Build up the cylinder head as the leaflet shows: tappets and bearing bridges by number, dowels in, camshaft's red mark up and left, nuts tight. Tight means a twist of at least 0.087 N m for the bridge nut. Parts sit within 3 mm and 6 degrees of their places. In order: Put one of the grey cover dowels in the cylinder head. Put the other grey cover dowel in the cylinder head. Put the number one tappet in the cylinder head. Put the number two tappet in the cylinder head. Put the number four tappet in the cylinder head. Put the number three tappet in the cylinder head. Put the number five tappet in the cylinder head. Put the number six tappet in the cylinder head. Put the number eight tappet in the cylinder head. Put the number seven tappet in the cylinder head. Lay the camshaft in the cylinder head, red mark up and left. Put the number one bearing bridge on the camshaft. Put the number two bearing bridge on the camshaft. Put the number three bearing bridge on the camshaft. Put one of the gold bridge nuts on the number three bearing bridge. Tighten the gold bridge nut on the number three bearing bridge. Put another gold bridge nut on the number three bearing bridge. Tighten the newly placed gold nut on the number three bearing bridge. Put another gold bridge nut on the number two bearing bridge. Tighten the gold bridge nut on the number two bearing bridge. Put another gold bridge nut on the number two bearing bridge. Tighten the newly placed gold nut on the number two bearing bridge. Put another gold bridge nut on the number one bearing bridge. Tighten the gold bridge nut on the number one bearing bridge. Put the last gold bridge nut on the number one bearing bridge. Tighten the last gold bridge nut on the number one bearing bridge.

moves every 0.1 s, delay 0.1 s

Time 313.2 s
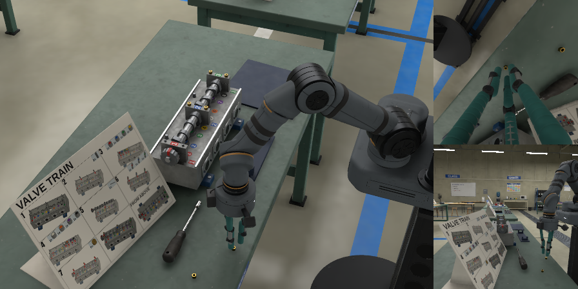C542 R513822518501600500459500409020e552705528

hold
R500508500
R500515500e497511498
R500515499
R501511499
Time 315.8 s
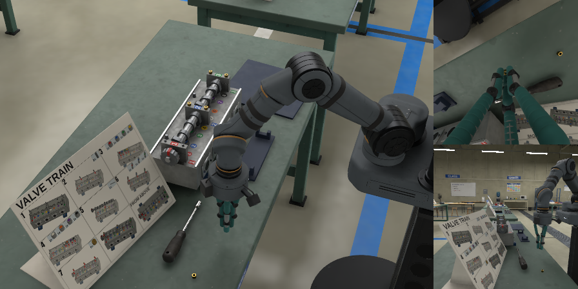C542 R507814527500600500502500400008e550702534

R484475527500464500500
R485475527500464500500
R485476527500464500500
R484476526500465499500
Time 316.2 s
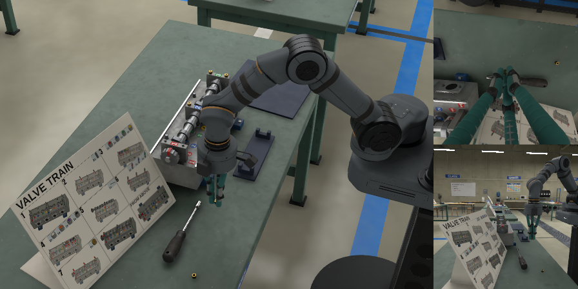C542 R499802540500600500560500420008e548695545

R484476526500464500500e495497517
R484477527500464500500
R485478527501465500500
R484480527501464500500
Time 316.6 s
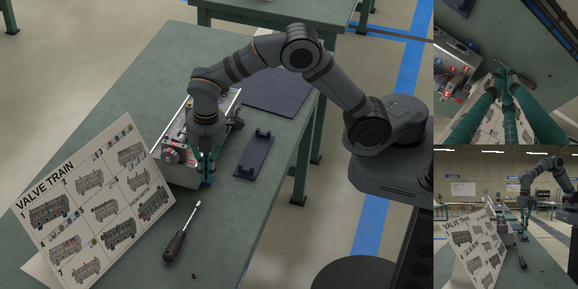C542 R493792551500600500590500457008e546694551

R484482526500464500500
R484484526499464500500
R484490527500464500500
R484495527500464500500
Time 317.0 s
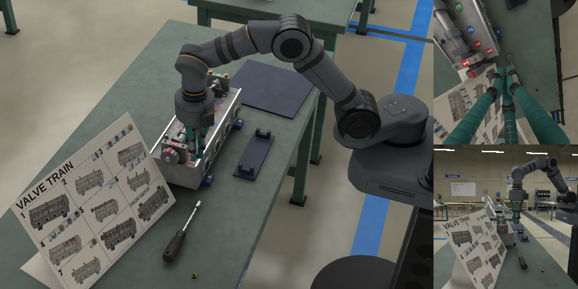C542 R485784562500600500599500511008e542693560

R484498526500465500500
R485500526500465501500
R487503522500470501500
R490505516499478500500
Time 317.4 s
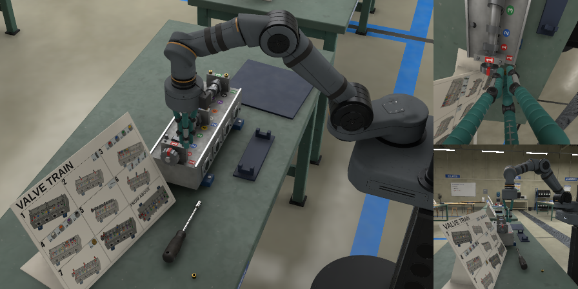C542 R478784575501600500577499564008e534697571

R495504509500488500500
hold
hold
hold
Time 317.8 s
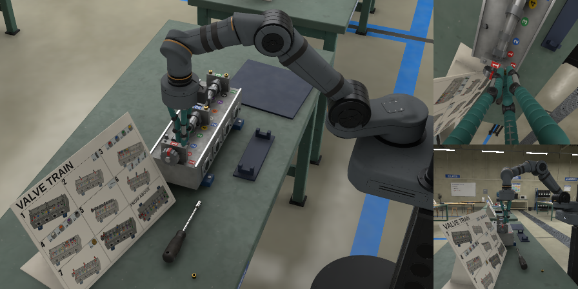C542 R477785577501600500570499572008e533698573

R499504500500503500500
R499507500500505500500
R500507499500504500500
R500505500500504500500
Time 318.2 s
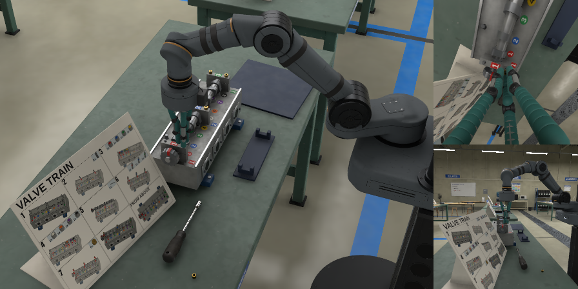C542 R476787577501600500573499568008e533698573

R500503500500515500500
R500502500500529500500
R500502499500543500500e501504493
R500502499500553500500
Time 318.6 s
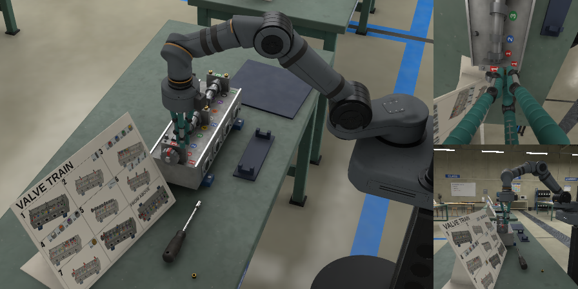C542 R476788577500600500595500533008e533699571

R500502499500557500500
R500502500500558500500
R500502500500558500500
R500502500500558500500
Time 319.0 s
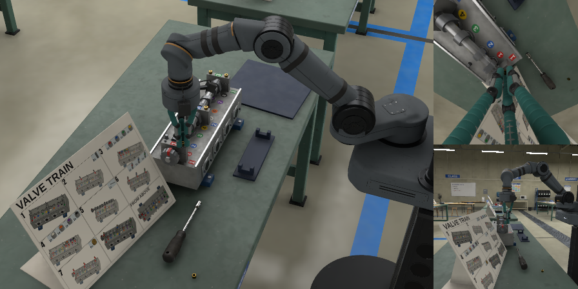C542 R476788577500600500585500448008e533701570

R500502500500558500500e500507494
R500502500500558500500
R500502500500558500500
R500502500500558500500
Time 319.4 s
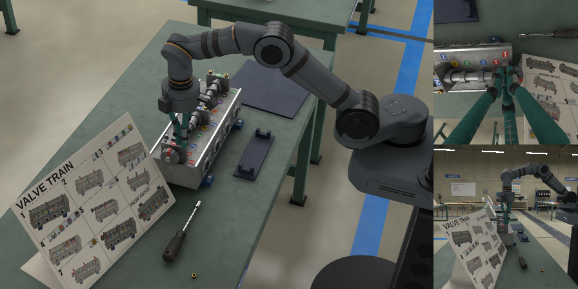C542 R476788577500600500514500401008e533703568

R500502500500558500500
R500502500500558500500e500509496
R500502500500558500500
R500501500500558500500
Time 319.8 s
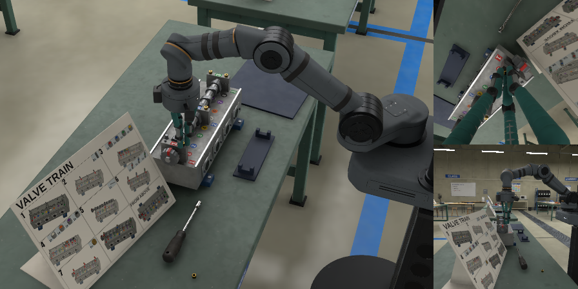C542 R476788577500600500441500419008e533705566

R500501500500558500500
R500501500500558500500
R500501500500558500500e500510497
R500501500500557500500
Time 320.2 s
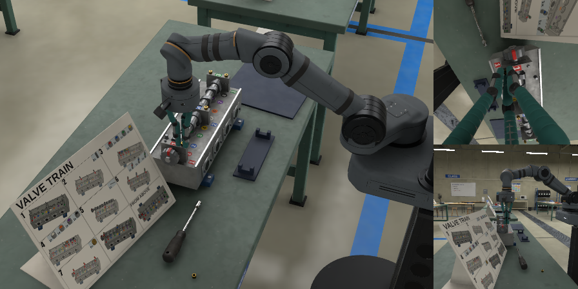C542 R476788577501600500400501506008e533709565

R501501500500557500500
R500501500500558500500
R500501500500558500500e500510498
R500501500500555500500
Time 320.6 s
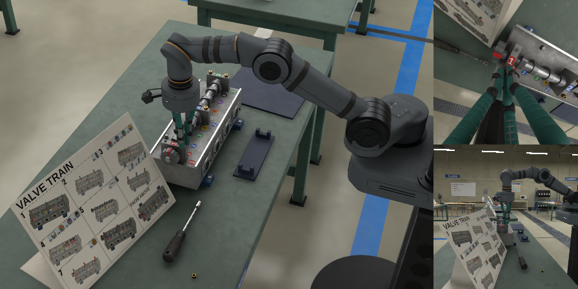C542 R476788577500600500441501581008e533713564

R501501500500544500500
R501501500500530500500
R500501500500515500500
R500501500500505499500
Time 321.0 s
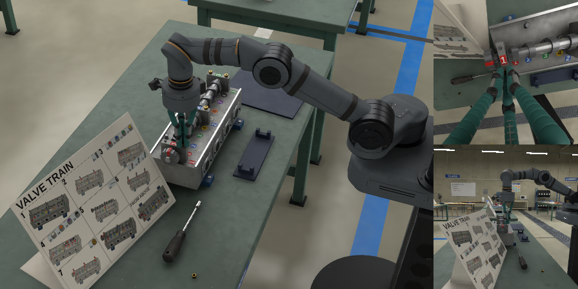C542 R476788577500600500486500599008e534715564

hold
hold
R501501500500499500510
R501501500500499500508
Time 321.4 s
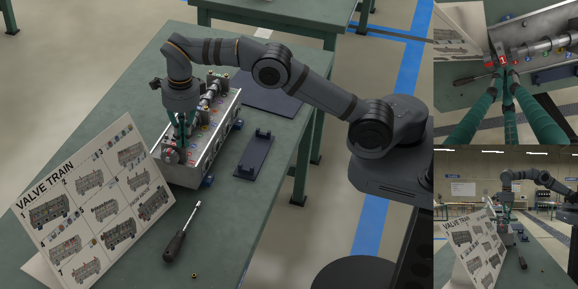C542 R476788577501600500487501599011e533715564

hold
hold
R499500500500498500500
R499500500500486500500
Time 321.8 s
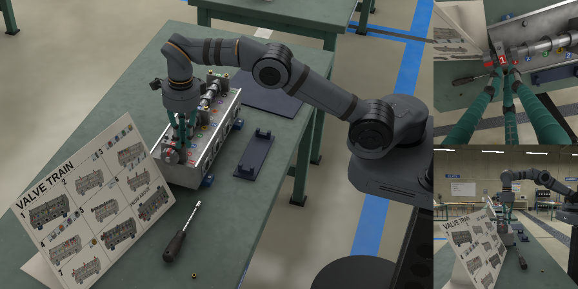C542 R477788577501600500486500599016e534715564

R500500500500471500500e500498500
R500500500500457500500
R500500500500448500500
R500500500500445500500
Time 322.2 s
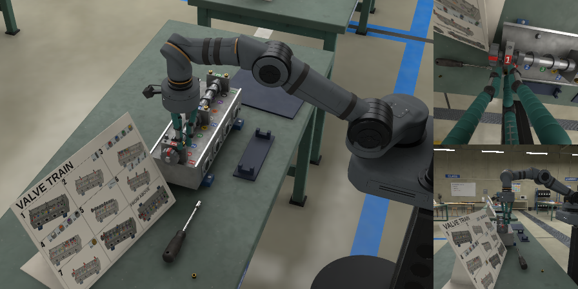C542 R476788577501600500431501573016e533713564

R500500500500444500500
R500500500499443500500
R500499500499443500500e502494502
R500500500500444501500
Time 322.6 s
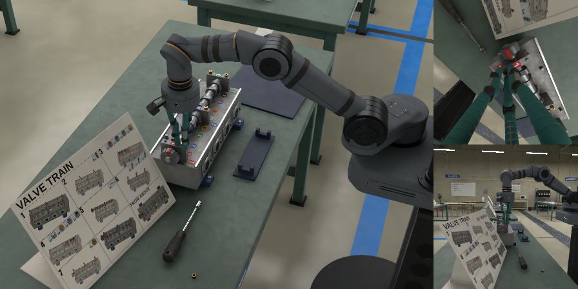C542 R476788577501600500400501494016e533709565

R500500499500444500500
R500500500500443500500
R499500501499443500500
R500499501499444500500
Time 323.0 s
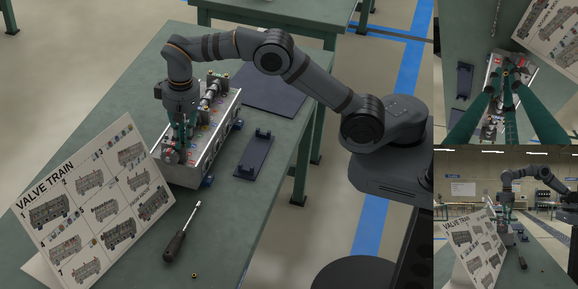C542 R476788577500600500440500420016e533705566

R501499500500444500500e500496502
R501500500500444500500
R500500499500444500500
R500500500500443500500
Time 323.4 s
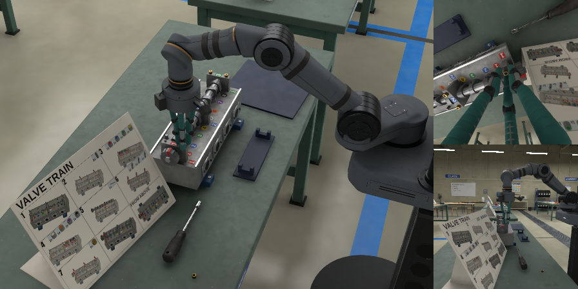C542 R477788577500600500511500401016e533704567

R500500501500443500500
R500500500500444500500
R500500500500444500500
R500500500500444499500e498498503
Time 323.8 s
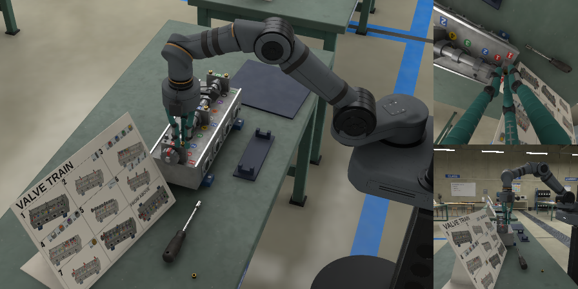C542 R477788577500600500589500454016e533700570

R500500500500443499500
R500500499500443500500
R500500500500446500500
R500500501499457500500
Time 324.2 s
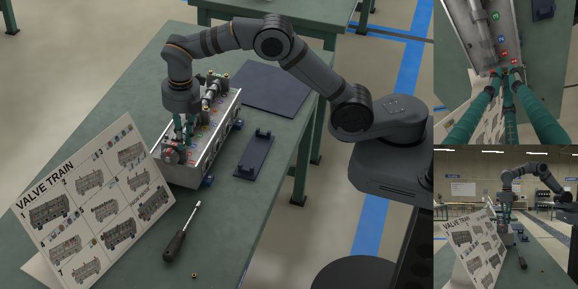C542 R476788577500600500596499528016e533699571

R500500500499471500483
R500500500500485500500
hold
hold
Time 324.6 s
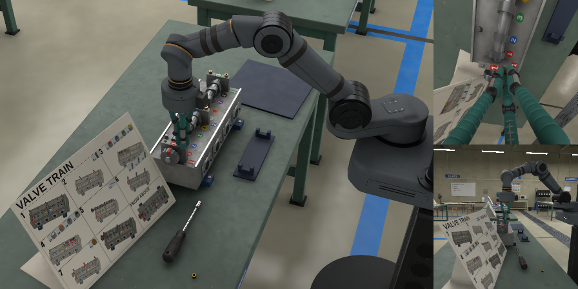C542 R476788577501600500579500561009e533698573

R500500500500500500500
hold
R500500500500503500500
R500500500500515500500
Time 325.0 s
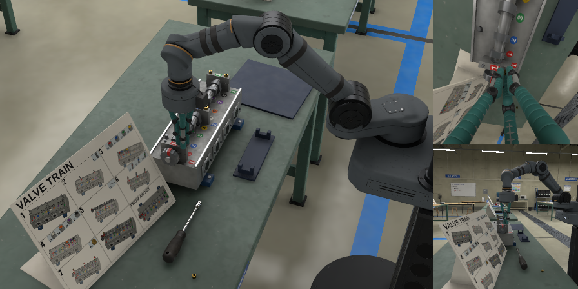C542 R476788577501600500579500561008e533698573

R500500500500529500500e501503495
R500500500500542500500
R500500500500552500500
R500499500500556500500
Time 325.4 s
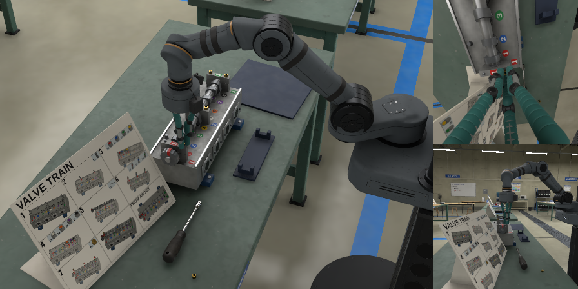C542 R476788577501600500599499514008e533699571

R500499500500556500500
R500499500500556500500
R500499500500556500500e501507494
R501499500500556500500
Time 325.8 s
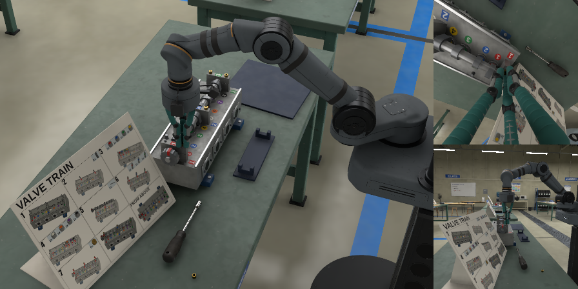C542 R476788577501600500568499426008e533702569

R501499500500557500500
R501499500500557500500
R501499500500556500500
R501499500500556500500
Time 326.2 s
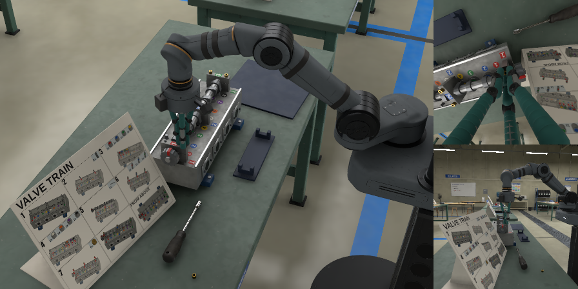C542 R476788577500600500487500401008e533704567

R501500500500557500500e500510495
R501500500500557500500
R501499500500557500500
R501499500500556500500
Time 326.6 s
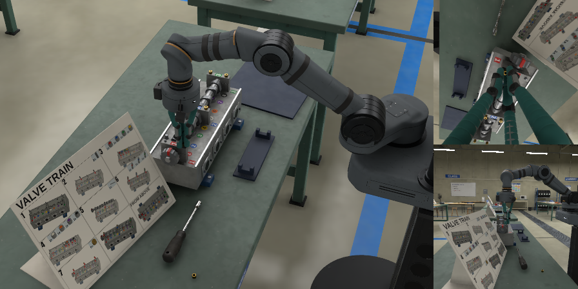C542 R476788577500600500416500446008e534707566

R501499500500556500500
R501499500500556500500
R501499500500556499500
R501499500500556499500e499511498
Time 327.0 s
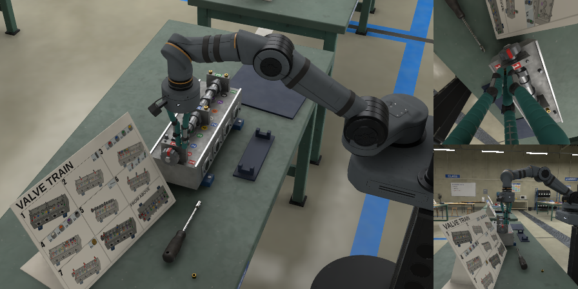C542 R476788577500600500404501529008e534710565

R501499500500557500500
R501499500501557500500
R501499500500554500500
R501499500500543500500
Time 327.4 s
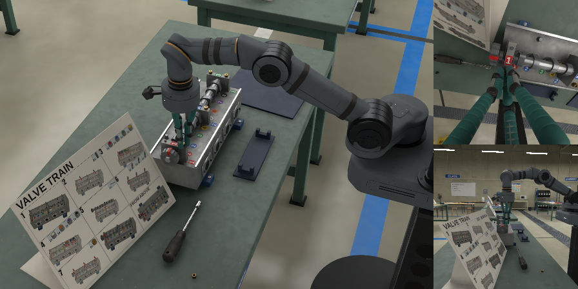C542 R476788577500600500460501591008e534714564

R501499500500530500500
R501499500500515499500
hold
hold
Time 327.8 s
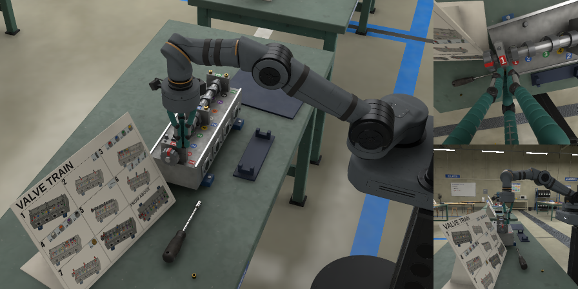C542 R476788577501600500486500599008e534715564

R501499500500500500510
R501499500500500500508
hold
hold
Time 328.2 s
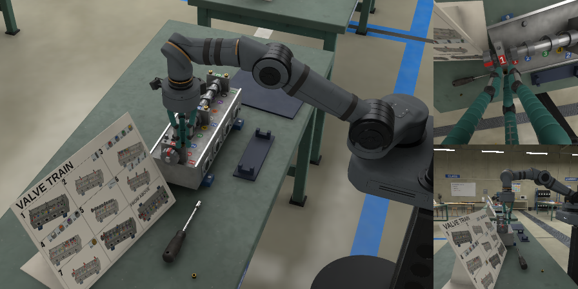C542 R477788577501600500487500599016e534715564

R499501500500497500500
R500500500500486500500
R500500500500471500500
R500500499500457500500e500495500
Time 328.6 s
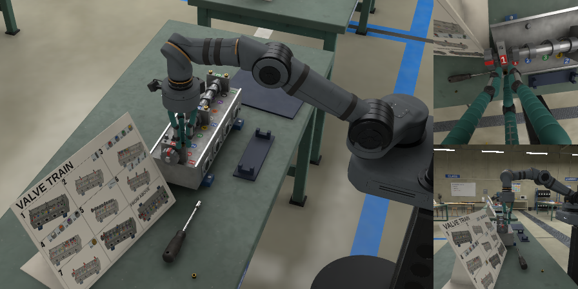C542 R476788577501600500464501593016e533714564

R500500500500448500500
R500500500500445500500
R500500500500444500500
R500500500500443500500
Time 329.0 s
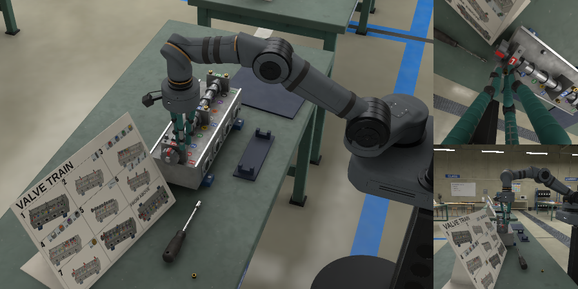C542 R477788577501600500407501537016e533710565

R500499500499444500500e501495502
R500500500499444500500
R500500500500443500500
R500500500500443500500
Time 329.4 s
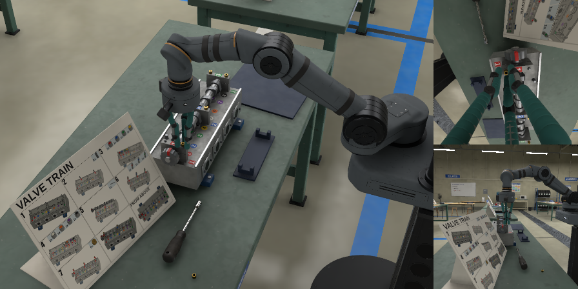C542 R476788577501600500412501453016e533707565

R500500500499444500500
R500500501499444500500
R500500501500444500500
R500500500500444500500e500496502
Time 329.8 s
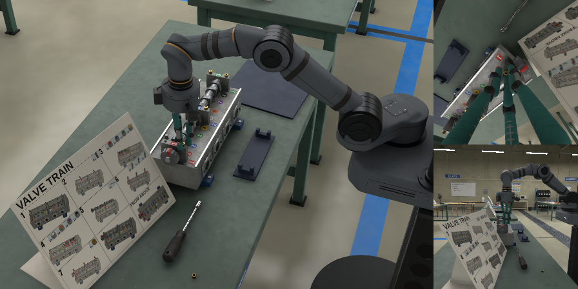C542 R476788577500600500479500402016e533704567

R500500499500444500500
R500500500500443500500
R500500501500443500500
R500500500500444499500
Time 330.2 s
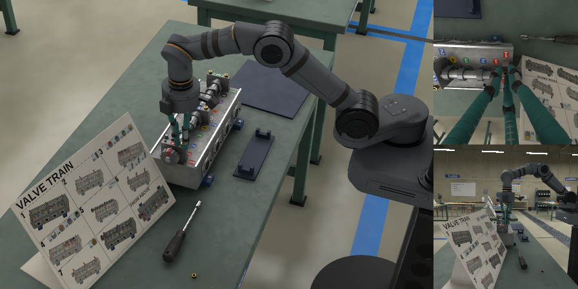C542 R476788577500600500562500421016e533701569

R500500499500444500500
R500500500499444500500e500498504
R500500500500444500500
R500500500500444500500
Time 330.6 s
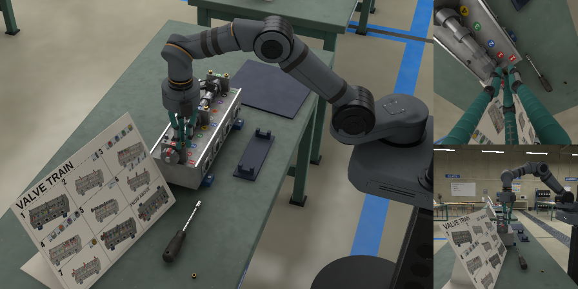C542 R476788577500600500600500496016e533700570

R500500500500446500500
R500500501500457500500
R500500500500470500483
R500500500500484500500
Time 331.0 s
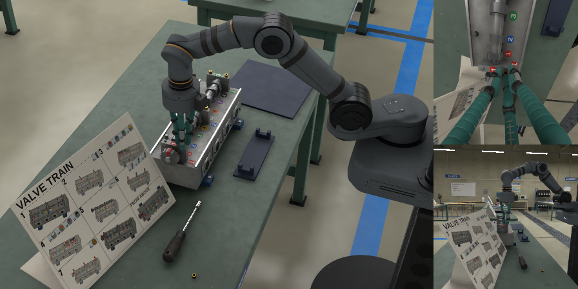C542 R476788577500600500581500558016e533698572

hold
hold
hold
hold
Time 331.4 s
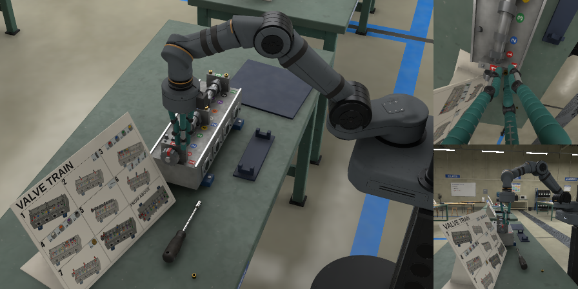C542 R476788577500600500579500561013e533698573

hold
hold
hold
hold
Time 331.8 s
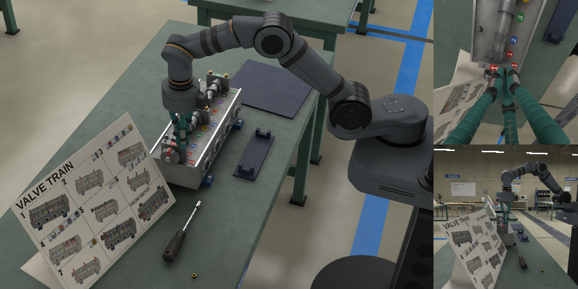C542 R476788577500600500579500561009e533698572

R501499500500502500500
R501499500500515500500
R501499500500529499500
R501499500500542499500
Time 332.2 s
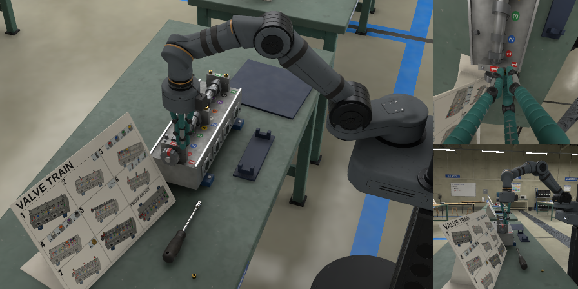C542 R476788577500600500591500542008e533699572

R501499500500552500500e500505493
R501499500500556500500
R501499500500557500500
R501499500500556500500
